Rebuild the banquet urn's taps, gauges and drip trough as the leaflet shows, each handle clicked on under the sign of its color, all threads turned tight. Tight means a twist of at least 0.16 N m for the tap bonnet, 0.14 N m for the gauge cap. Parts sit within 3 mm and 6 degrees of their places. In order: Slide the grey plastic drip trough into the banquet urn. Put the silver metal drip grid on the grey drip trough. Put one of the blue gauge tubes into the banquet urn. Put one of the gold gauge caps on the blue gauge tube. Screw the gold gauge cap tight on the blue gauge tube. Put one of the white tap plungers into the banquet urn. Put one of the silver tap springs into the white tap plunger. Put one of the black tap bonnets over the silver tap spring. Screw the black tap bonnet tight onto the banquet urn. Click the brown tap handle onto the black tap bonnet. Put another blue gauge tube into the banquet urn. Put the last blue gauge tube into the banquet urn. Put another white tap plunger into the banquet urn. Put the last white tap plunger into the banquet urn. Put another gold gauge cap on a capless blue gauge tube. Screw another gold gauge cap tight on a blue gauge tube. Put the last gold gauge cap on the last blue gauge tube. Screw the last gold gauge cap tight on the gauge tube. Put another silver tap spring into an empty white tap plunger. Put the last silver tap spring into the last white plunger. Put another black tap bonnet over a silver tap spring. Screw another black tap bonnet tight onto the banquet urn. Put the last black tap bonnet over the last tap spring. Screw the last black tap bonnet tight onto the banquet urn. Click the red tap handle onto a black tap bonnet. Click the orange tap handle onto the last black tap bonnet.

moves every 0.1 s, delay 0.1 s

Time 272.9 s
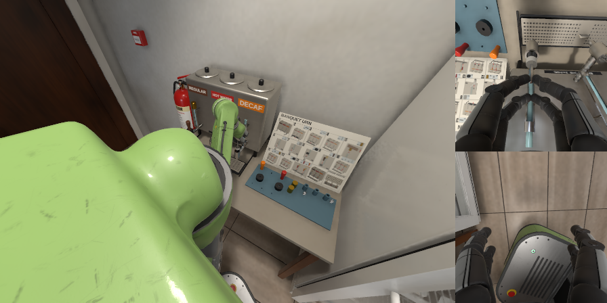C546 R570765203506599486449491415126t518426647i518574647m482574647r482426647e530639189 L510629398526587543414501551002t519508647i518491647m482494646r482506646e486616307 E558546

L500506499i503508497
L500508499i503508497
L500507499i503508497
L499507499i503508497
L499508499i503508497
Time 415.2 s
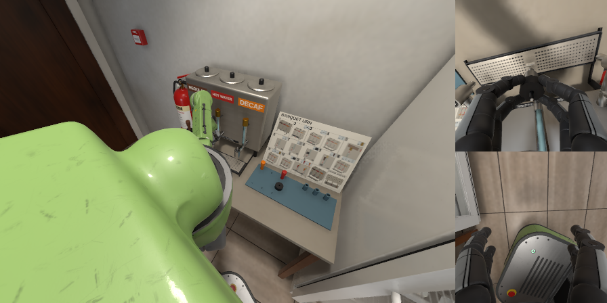C546 R570764203506599486449491415126t518426647i518574647m482574647r482426647e530638189 L474646415510599514437495577020t519519646i518483644m482484645r482519646e476601331 E558546

L499500500507559509500t499491497i500511497m500510496r500486494
L500500500507552508500t500497499i500504499m500503499r500495498
L500499500506544506500t500500499i500500501m500499500r500501500
L500499500504533505500t500501500i500499500m500499501r500501500
L500500500503518503500t500502500i500498500m500498501r500502500
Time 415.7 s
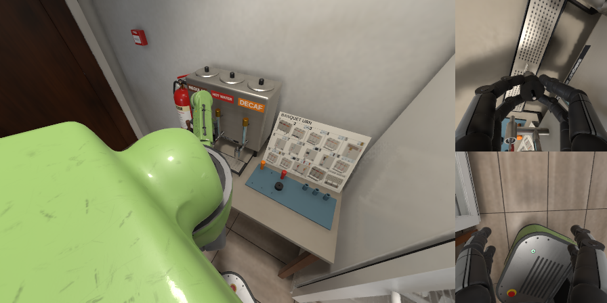C546 R570764203506599486449491415126t518426647i518574647m482574647r482426647e530638189 L474646415509599514535484592022t519520646i518482645m482483645r482520646e476605333 E558546

L500501499500487498500t500502500i500498500m500497501r500502500
L500501499497458493500t500504500i500497500m500496500r500504500
L500500499495443491500i500497500m500496500r500503500
L500499499495440491500t500501500i500497500
L500498499495441491500i500499500
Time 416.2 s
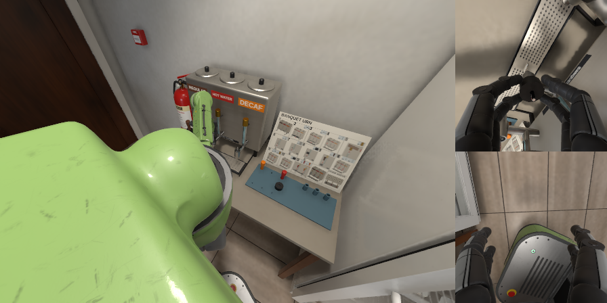C546 R570764203506599486449491415126t518426647i518574647m482574647r482426647e530638188 L474646415510598514495486599030t519524646i518478645m482478645r482523647e476604331 E558546

L500498499494441491500t499501500i500499501m500498501r500502500
L500499498494441491500i500499501m500497501
L500499499494441491500i500498501
L500499499495441491500t500501500i500498501
L499498499495441491500
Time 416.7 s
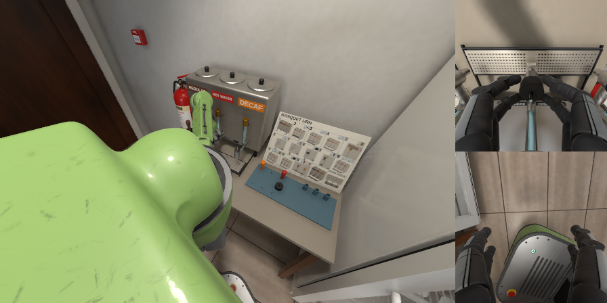C546 R570764203506599486449491415126t518426647i518574647m482574647r482426647e530638189 L474646415509598515406504533033t518525646i518476646m482475646r482526647e476598330 E558546

L500499498494441491500m500499500
L500499499494441491500
L500499499495441491500
L499499499495441491500
L500499498494440491500
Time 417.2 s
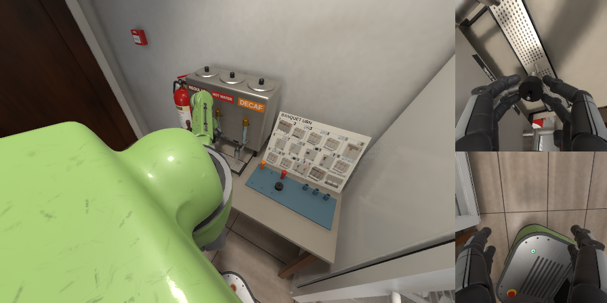C546 R570764203506599486449491415126t518426647i518574647m482574647r482426647e530638188 L474646415509598516427517434035t519526646i518474646m482474646r482526647e477592329 E558546

L500498499494442491500t500498500i500502500m500502500r500497500
L500498499495448492500t500496500i500505500m500505500r500495500
L499498499497456493500r500495500
L499499498498467495500t500496500i500504500m500504500r500495500
L500500498498482497500t500496500i500504500m500504500r500496500
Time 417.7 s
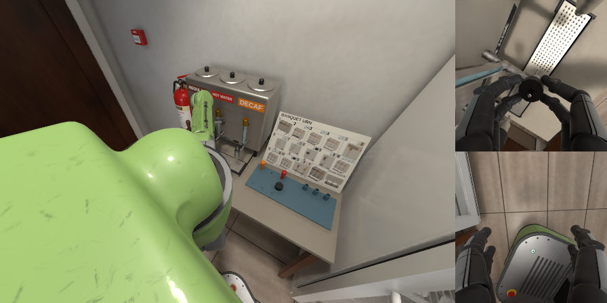C546 R570764203506599486449491415126t518426647i518574647m482574647r482426647e530638188 L474646415508598515506515401028t519522646i518478646m482478646r482522647e477588329 E558546

L500499499501512502500t500499500i500502499m500502499r500497499
L500499499504541506500t500496498i500509497m500509497r500492497
L500499499506557509500t500492497i500515495m500514495r500485494
L500499499506560509500t500489496i500518493m500517493r500481492
L500498498506560509500i500518493m500517493
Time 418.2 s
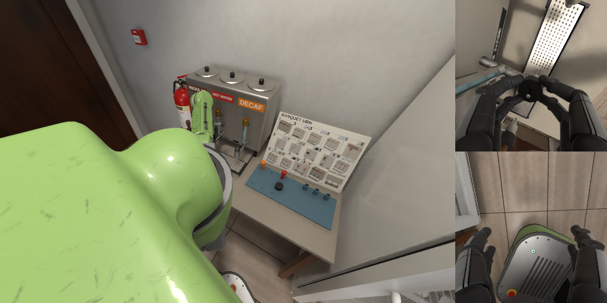C546 R570764203506599486449491415126t518426647i518574647m482574647r482426647e530638188 L474646415508598515473517405021t519519645i518481646m482481646r482519646e477591329 E558546

L500498498506559509500
L500499498506559509500r500482493
L500499498506555509500
L500498498504536506500i500516494
hold
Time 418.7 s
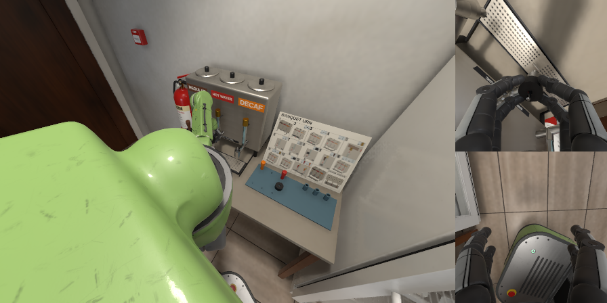C546 R570764203506599486449491415126t518426647i518574647m482574647r482426647e530638188 L474646415510598515403513479019t519518645i518482645m482483646r482518646e476596329 E558546

hold
hold
L500499498504524504500
L500499498506547507500
L499499498507558509500
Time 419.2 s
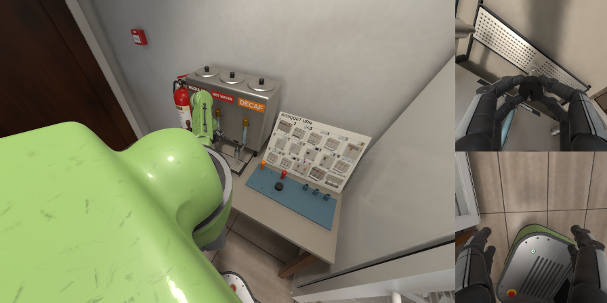C546 R570764203506599486449491415126t518426647i518574647m482574647r482426647e530638188 L474646415509599515400509504019t519518645i518483645m482483646r482518646e476597330 E558546

L499499499507559509500i500514496m500514494r500480491
L499499499507560509500
L499499499507559509500
L499499499507559509500
L499500500507558509500t499492497i500511497m500510496r500485493
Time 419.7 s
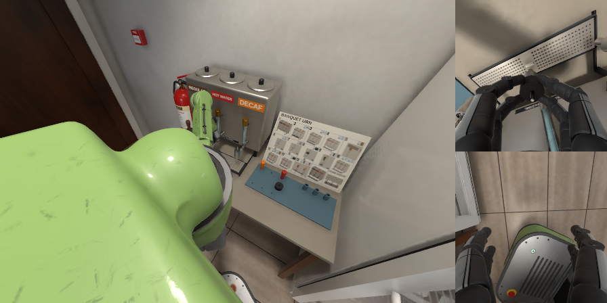C546 R570764203506599486449491415126t518426647i518574647m482574647r482426647e530638189 L474646415509599514455492589020t519519645i518483644m482484645r482519647e476601331 E558546

L500499500506553507500t500497499i500504499m500503499r500495498
L500499499506545506500t500501500i500499500m500499501r500501500
L500499500505533504500m500498501r500501500
L500500499503518503500t500502500i500498500m500498501r500502500
L500500499500487498500t500502500i500498500m500497500r500502500
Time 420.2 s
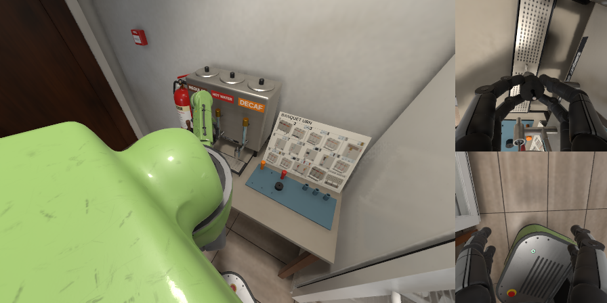C546 R570764203506599486449491415126t518426647i518574647m482574647r482426647e530638189 L474646415509599514539484591023t520520646i518481645m482483645r482520647e476605333 E558546

L500500499497458494500t500504500i500497500m500496500r500504500
L500500499495444492500i500497500m500497500r500503500
L500499499495441491500t500501500i500497500m500498500
L500498499495440491500i500499500r500501500
L500498499495440491500t499501500i500499501m500497501r500502500
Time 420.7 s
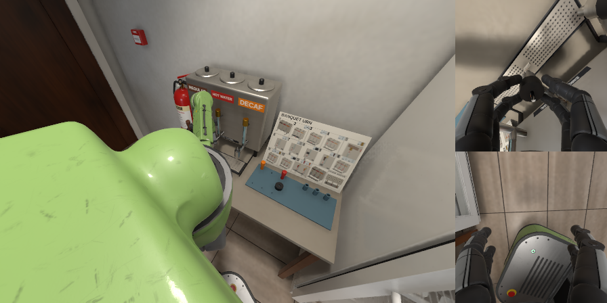C546 R570764203506599486449491415126t518426647i518574647m482574647r482426647e530638188 L474647415509599515475488596030t520524646i518477645m482478645r482524647e476603331 E558546

L500499498494441491500i500499501
L500499499494441491500i500498502m500497501
L499499499495441491500t500501501i500498501
L500499499495440491500
L500499498495440491500e500494499
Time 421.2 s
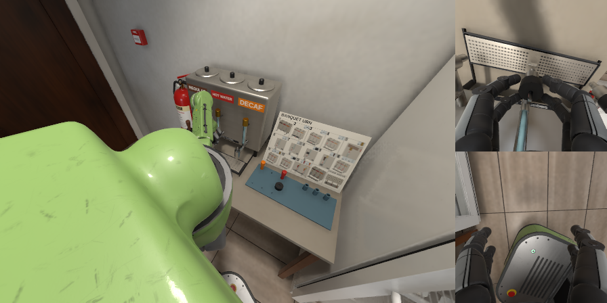C546 R570764203506599486449491415126t518426647i518574647m482574647r482426647e530638188 L474647415509598515403505524034t519525646i518475647m482475646r482526647e476597330 E558546

L500498499495441491500t500501500e500499500
L500499499495441490500
L500499499494441490500
L499499499494441491500
L499498499495442491500t500497500i500503500m500503500r500496500
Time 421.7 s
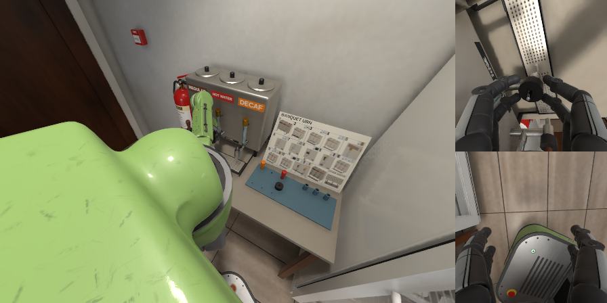C546 R570764203506599486449491415126t518426647i518574647m482574647r482426647e530638188 L474646415509598515435517426036t519526647i518474647m482475647r482526647e476594329 E558546

L500499498495448492500t500495500i500505500m500505500r500494500
L500499498496455493500t500495500i500505500
L500499499497467495500t500495500i500505500m500505500r500495500
L500498499499482497500t500498499i500503499m500503499r500496499
L500499499501513502500t500495498i500509497m500509497r500491497
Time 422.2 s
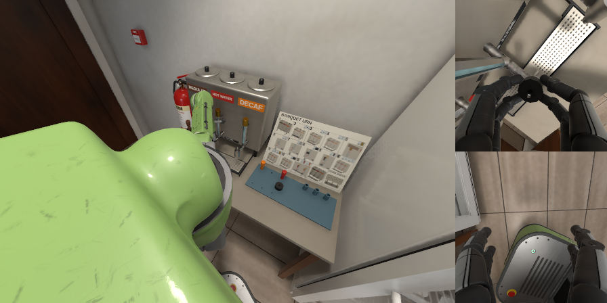C546 R570764203506599486449491415126t518426647i518574647m482574647r482426647e530638188 L474646415508599515516514402026t519521647i518479647m482479647r482521647e477589329 E558546

L500499499504542506500t500491496i500515494m500515494r500485494
L500498499506556509500t500491497i500516494r500484494
L500498498506559509500t499490497i500517494m500516494r500482493
L500498498506560509500t499490496i500517493r500482492
L500498498506560509500m500517493
